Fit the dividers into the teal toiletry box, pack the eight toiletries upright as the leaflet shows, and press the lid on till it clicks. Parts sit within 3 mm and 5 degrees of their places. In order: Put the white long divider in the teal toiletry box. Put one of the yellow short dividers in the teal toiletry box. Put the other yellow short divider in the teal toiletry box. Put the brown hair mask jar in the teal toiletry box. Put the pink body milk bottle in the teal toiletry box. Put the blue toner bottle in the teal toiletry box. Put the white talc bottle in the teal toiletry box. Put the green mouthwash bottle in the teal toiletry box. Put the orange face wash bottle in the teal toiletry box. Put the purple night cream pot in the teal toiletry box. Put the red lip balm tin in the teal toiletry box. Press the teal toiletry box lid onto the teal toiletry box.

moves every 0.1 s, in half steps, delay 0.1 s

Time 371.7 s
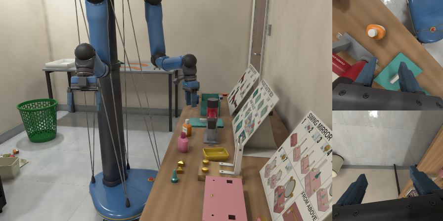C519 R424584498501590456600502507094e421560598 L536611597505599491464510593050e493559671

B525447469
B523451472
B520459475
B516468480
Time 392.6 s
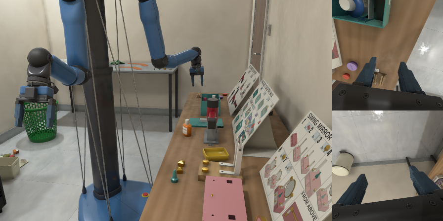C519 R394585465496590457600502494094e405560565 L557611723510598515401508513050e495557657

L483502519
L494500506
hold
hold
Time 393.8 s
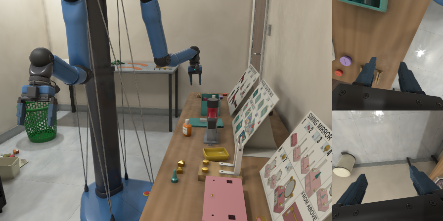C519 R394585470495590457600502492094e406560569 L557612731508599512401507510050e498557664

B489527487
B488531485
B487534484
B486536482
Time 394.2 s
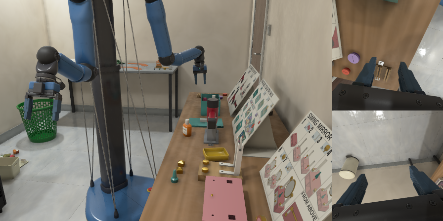C519 R393585487493590457599502487094e410560586 L568612739509599511401507515050e507557675

B485539481
B484541480
B484543480
B483544479
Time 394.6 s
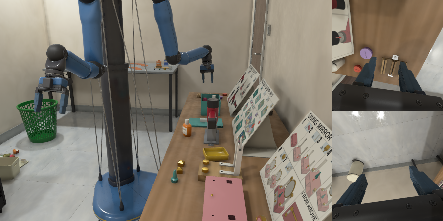C519 R392585504490590458598502482094e414560600 L581612746510599510402507520050e515557685

B483545478
B483545478
B483545479
B482545479
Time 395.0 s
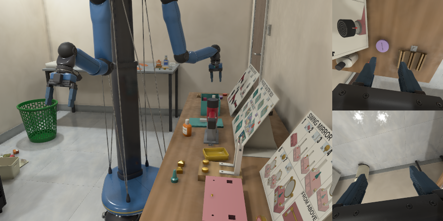C519 R394585526488590458597502476094e422560620 L598612756510599510404507527050e528557698

B483544479
B484542479
B485540480
B485538482
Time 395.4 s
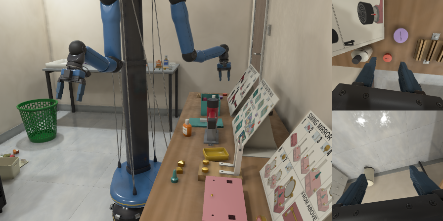C519 R397584550485590459595502469094e433560644 L617612764511599509406507533050e545557713

B486536483
B487533484
B488530486
B490526488
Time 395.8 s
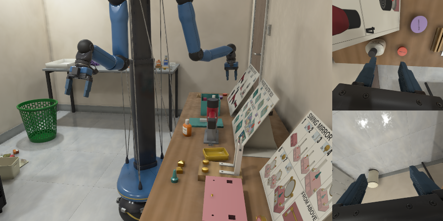C519 R400584565483590460593502465094e439560655 L629612769511599508408507538050e554557720

B491522489
B493518491
B494514493
B496510495
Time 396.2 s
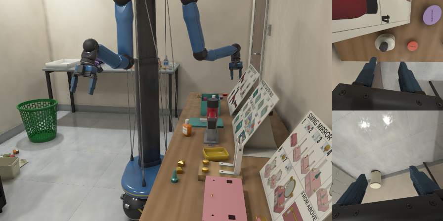C519 R402584575482590461592502462094e444560664 L638612772511599508409507540050e561557726

B498505498
hold
hold
hold
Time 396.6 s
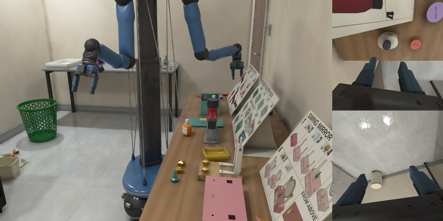C519 R403584577481590461592502461094e446560667 L639612772511599508409507541050e563557727

hold
hold
hold
L501490493496498505500
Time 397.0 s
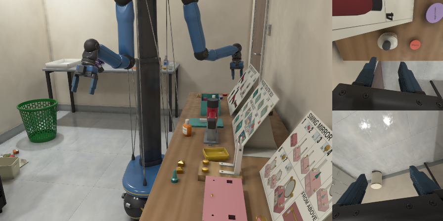C519 R402585576481590461592502461094e446560667 L639612772512599508409507541050e563557727

L499482482492498511500
L500488472490496515500
L501504469488496516500
L501522481492498509500
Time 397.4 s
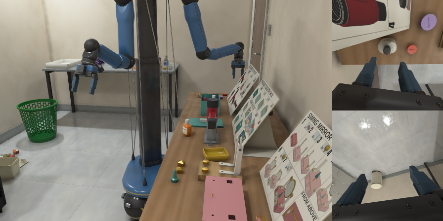C519 R402585576481590461592502461094e446560667 L639610767503600502408502538050e567556728

L501534493
L499524498
L500506500500500500500
hold
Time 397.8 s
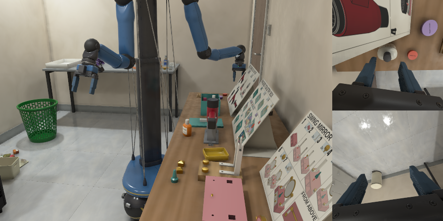C519 R403585576481590461592502461094e446560667 L639615766500600500407500538050e569555729

hold
L501516497500498500500
L501534497501496502500
L502540499501496502500
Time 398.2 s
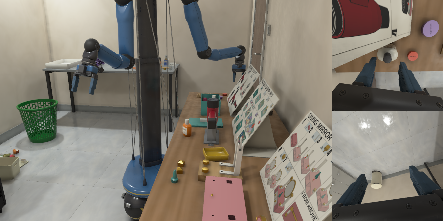C519 R402585576481590461592502461094e446560667 L639617765500600500407500537050e569555729

L502538499
L500532500
L498522501
hold
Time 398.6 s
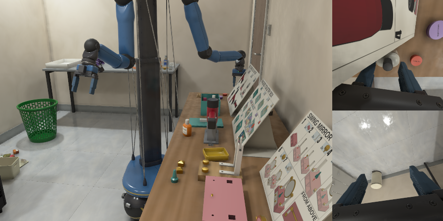C519 R403585576481590461592502461094e446560667 L640625765499600500407499536050e570555729

L500502500
L500500500499500498460
L500500500500500500460
L500500500500500500460
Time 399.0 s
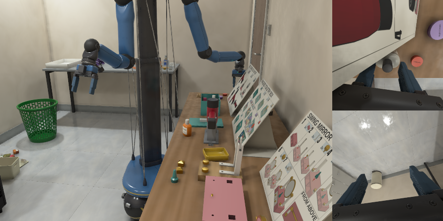C519 R403585576481590461592502461094e446560667 L639626765500600500407500536049e570555729

L500498500500500500460
L500498500500500500472
hold
hold
hold
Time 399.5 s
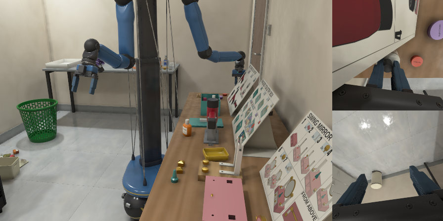C519 R403585576481590461592502461094e446560667 L640626765500600500407500536021e570555729

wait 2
L500478500
L497456502
L481438504502498499500
L462428505504498500500
